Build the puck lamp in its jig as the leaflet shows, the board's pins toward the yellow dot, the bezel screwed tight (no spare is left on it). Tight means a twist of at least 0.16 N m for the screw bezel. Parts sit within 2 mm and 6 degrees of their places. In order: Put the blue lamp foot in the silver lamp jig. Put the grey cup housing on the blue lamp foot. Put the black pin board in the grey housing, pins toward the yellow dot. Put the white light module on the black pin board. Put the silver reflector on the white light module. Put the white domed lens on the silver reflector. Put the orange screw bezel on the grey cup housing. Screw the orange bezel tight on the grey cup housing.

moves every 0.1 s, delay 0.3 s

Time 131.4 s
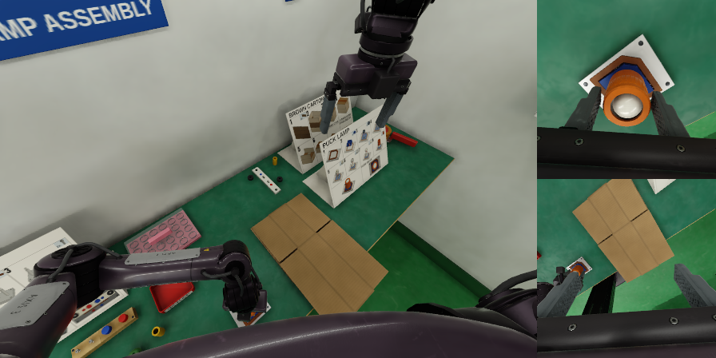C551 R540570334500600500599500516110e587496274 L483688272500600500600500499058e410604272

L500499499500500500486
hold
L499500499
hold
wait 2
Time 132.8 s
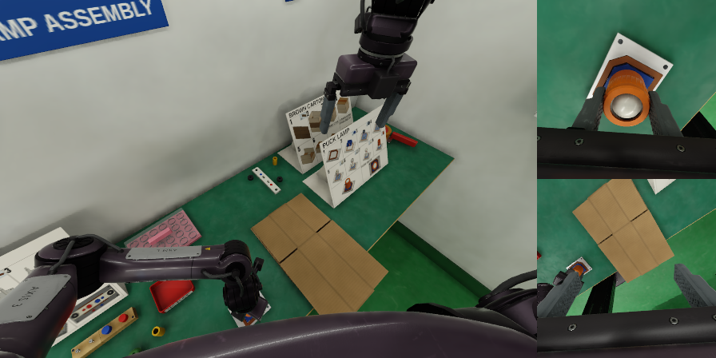C551 R540570334500600500599500516110e587496274 L483688272500600500570500428049e411599277

L500501498500555500500
L500501498500555500500e509483514
L500501498500555500500
L500501498500555500500
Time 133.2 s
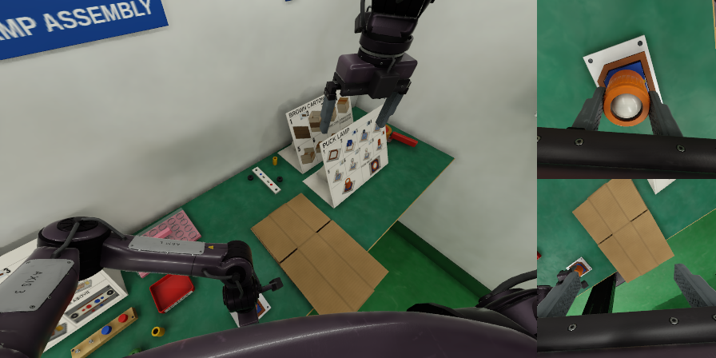C551 R540569334500600500599500516110e586496273 L483687272500600500505500400049e414592282

L500501498500555500500
L500501498500555500500e515481514
L500501498500556500500
L500501498500556500500
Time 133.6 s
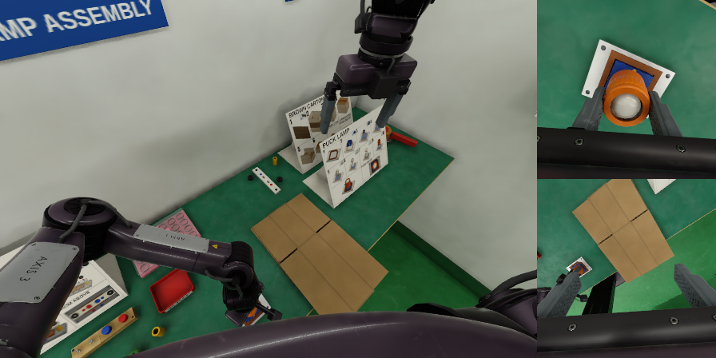C551 R540570334500600500599500516110e587496273 L483688272500600500430500429049e418585288

L500501498500555500500
L500501498500555500500e510491505
L500501498500555500500e503498501
L499501498500555500500e501500500
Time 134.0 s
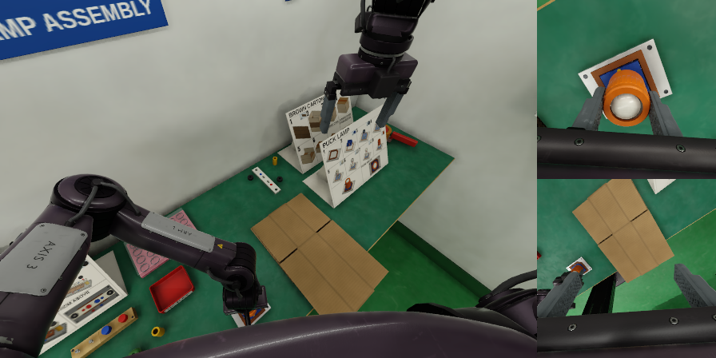C551 R540569334500600500599500516110e586496273 L483687272500600500400500504049e424577293

L499501498500555500500e501500500
L499501498500555500500e500500500
L499501498500555500500e498502499
L500501498500555500500e499501500
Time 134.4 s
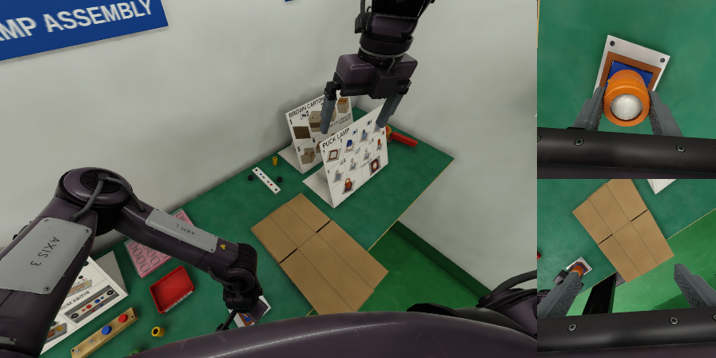C551 R540570334500600500599500516110e586496273 L483688272500600500436500577049e425576294

L500501498500555500500e500499501
L500501499500554500500e500500500
L500501499500555500500e500500500
L500501499500555500500e501498501
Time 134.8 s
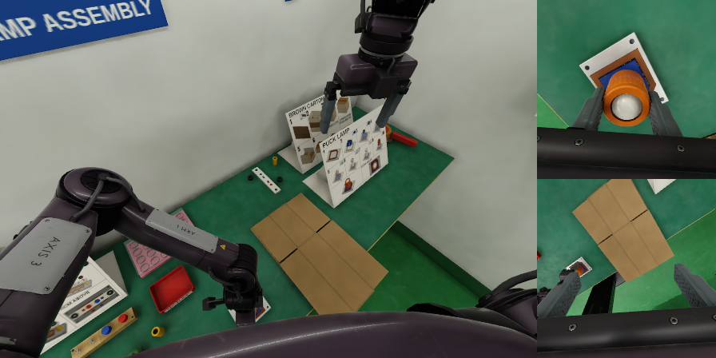C551 R540570334500600500599500516110e587496273 L483688272500600500524500597049e426576294

L500501499500551500500
L500501499500541500500
L500501499500532500500
L500501499500525500500
